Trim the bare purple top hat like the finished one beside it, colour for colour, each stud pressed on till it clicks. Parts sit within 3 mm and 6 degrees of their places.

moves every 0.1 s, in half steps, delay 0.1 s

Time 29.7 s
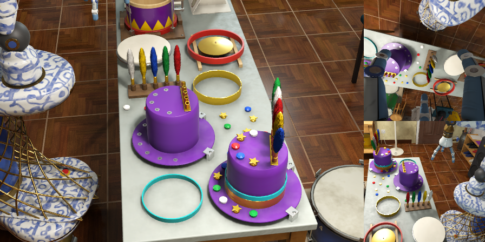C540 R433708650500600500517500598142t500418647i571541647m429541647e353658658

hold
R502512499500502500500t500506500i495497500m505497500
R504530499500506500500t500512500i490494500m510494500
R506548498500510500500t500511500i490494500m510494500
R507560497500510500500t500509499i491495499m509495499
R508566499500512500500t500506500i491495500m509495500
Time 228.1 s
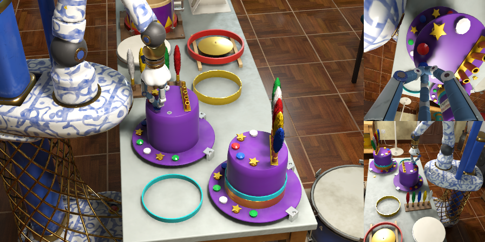C540 R478765590500600501600500494000t500494647i506504647m494504647e432640615

R500502500
R500500500
R500498500
R498488501
R497470499t500508496i490494494m509495495
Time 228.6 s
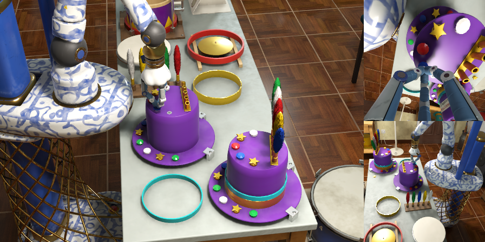C540 R478764590500600500600500494000t500493647i506504647m493504647e432640615

R509458501498506501500t500506497i492495495m507496496e468488478
R537458503498518501500t500496499i502501498m498501498e500498515
R565468507498530501500t500484500i513507500m487507500
R576484509500538500500t500480500i518510500m483510500
R579498510502540499500t500483500
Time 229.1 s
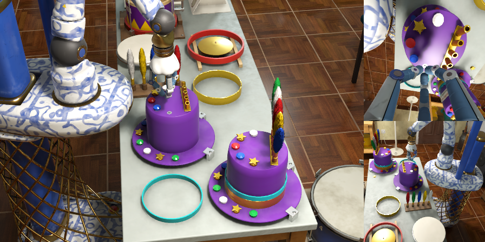C540 R485756591500600499598500482005t500489647i508505646m491505646e429639616

R579504514502540499500
R574508520500538500500
R570512524499538498500m498501500
R567516530501540497500e552544544
R567518534501540497500
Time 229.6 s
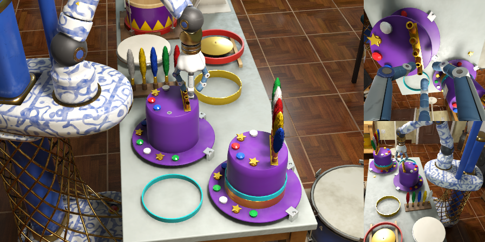C540 R505757595499600499585501448040t500472647i524514647m476514647e447649630

R564522533501540497500
R559526524501540497500
R557530514502540499500
R558532505500538500500
R558536499499538498500
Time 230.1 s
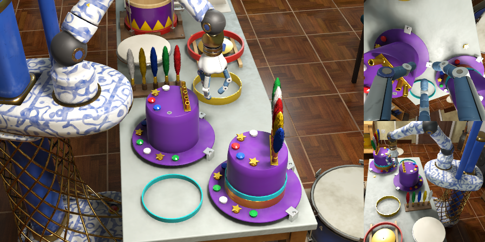C540 R522763602499600500560501420040t500472647i524514647m476514646e460662639

R557536493501540497500
R555538487501540497500e549558500
R555538483499540498500
R557538480499540498500
R556540478501538497500
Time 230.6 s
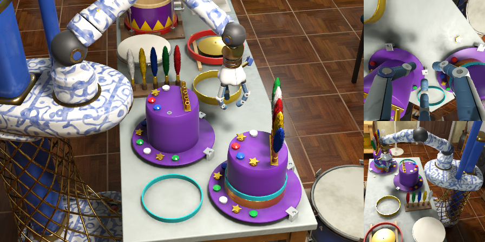C540 R538774600499600500524500403040t500472647i524514647m476514646e474677640

R557540476501538497500
R556540474499540498500
R556542474499540498500
R556542472499540498500
R557540469499540498500
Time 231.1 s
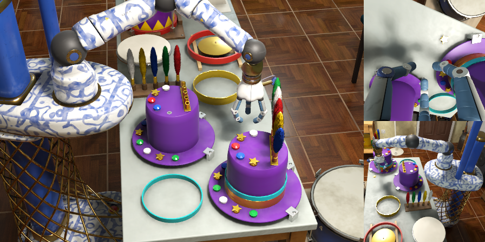C540 R553785594499600500488500401040t500472647i524514647m476514646e486693632

R557542469501540497500
R557546469500538496500
R555550470499538496500
R546552475499532498500
R529548482501522497500
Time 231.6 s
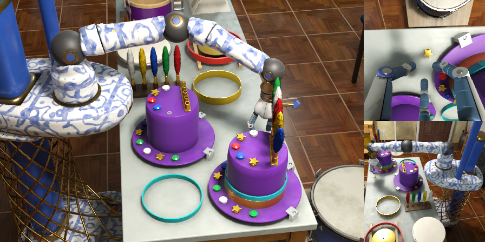C540 R568797586499600500454499411040t500472647i524514647m476514646e494712617

R517534489501512497500
R507514497
R503504497
hold
hold
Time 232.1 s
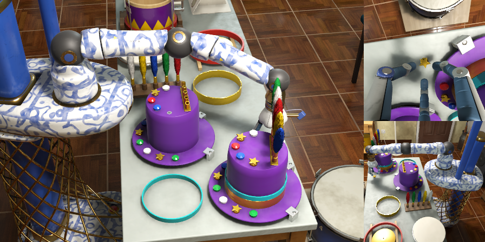C540 R571804585500600500448500415040t500472647i524514647m476514646e496721609

R502510499494500496500
R503522501490500495500
R503530501490500495500
R502534499492500495500
R499530498494500496500e500520515
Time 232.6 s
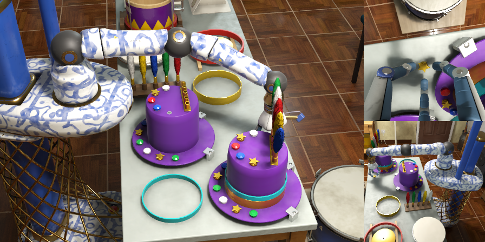C540 R571808584502600495448497415040t500472647i524514647m476514646e496722612

R500524500
R500514500
hold
hold
Rt500503500i497498500m502499500
R500500500t500508500i495497500m507496500
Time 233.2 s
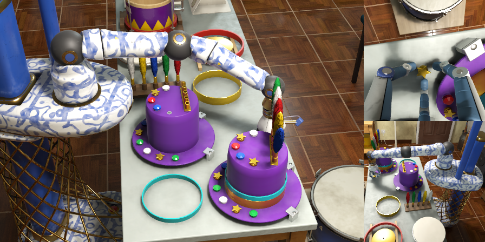C540 R571813584504600493448496415040t500472647i524514647m476514646e495726613

Rt500505500m509495500
Rt500505500i495497500m504498500
Rt500505500i495497500m504498500
Rt500503499i495498498m503498498
Rt500503498i495497497m505497497
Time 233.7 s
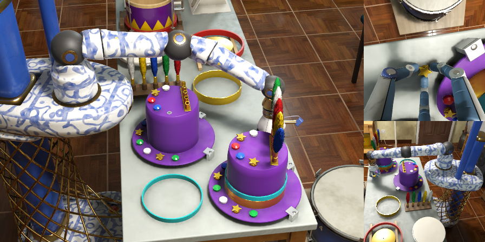C540 R572813584504600493448496415027t500479647i519511647m482511647e495726613

hold
Rm504499498
hold
hold
R498480501
